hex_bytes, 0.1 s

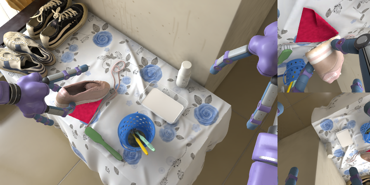R 284 599 318, 0 100 0, -94 0 34, 195, tips 0 -110 179, 109 0 179, 0 109 179, -109 0 179. L -247 859 401, 58 76 30, -59 13 80, 48, tips 0 33 178, 116 0 177, 0 -34 177, -125 0 174. Camera 953, -1 90 44, 100 1 0

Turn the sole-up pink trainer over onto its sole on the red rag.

80080080080080080000080080080080080080080080080080080080086E80A83580081F808D44800800800800800800800800800800800800
